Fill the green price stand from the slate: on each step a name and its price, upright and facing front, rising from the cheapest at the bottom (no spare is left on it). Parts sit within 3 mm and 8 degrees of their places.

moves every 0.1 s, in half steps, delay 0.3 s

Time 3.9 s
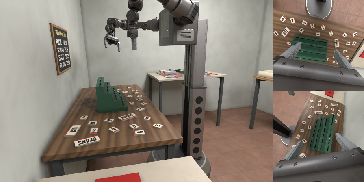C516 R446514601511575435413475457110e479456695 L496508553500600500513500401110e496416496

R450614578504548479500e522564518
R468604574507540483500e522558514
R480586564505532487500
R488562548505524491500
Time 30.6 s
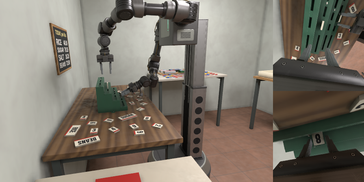C516 R465596574411541483518499402045e538550644 L446547538500600501598500518047e486451499

hold
R508496502 L500502496502498501500
R521490504 L503506490504494505500
R537480508 L504512484511486508500
R549472514501498498500 L504516479520478513500
R556470531502494492500e543508552 L505520473529468518500
R555470551501490485503e554506578 L505522469537462519500
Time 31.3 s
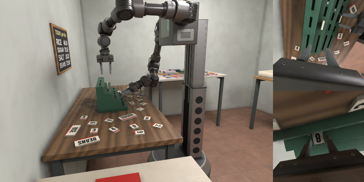C516 R468594575411541483518499402045e540550645 L446548537498600503598502521047e487453494

R553476575502486479500 L507522470540462519500
R552484595505482473500 L506520471541464517500
R551498610508480468500 L504518475536470512500
R550508616511480465500e478444653 L502516479529476509500
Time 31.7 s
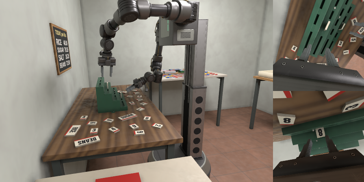C516 R479588582415548479523499403045e548551660 L447553532483596522590506543047e497461471

R546520614513480466500 L502512483520484506500
R541530607516482470500 L502508488512492504500
R536538591515486476500 L501504494
R527540568512490481500
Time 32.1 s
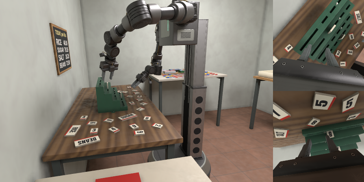C516 R490588604432567472536498407048e545541690 L448556527470587539579500561047e508470457

R520544549507494486500
R512544533506496489500
R507536517
R503524506502498496500
